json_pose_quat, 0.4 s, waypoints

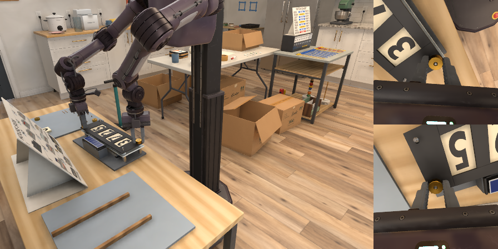R 477 -190 77, 0 0 -100, 5 100 0, 25. L 329 94 77, 0 0 -100, -89 46 0, 26. Base. Camera 689 971 618, -51 -73 -46, -82 58 -1
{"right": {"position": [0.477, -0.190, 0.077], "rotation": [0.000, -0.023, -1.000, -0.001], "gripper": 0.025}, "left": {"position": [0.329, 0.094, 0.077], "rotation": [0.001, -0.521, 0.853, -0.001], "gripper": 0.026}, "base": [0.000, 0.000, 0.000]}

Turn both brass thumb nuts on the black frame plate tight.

{"right": {"position": [0.477, -0.190, 0.076], "rotation": [0.002, -0.155, -0.988, -0.001], "gripper": 0.000}, "left": {"position": [0.329, 0.095, 0.077], "rotation": [0.001, -0.405, 0.914, -0.002], "gripper": 0.000}}
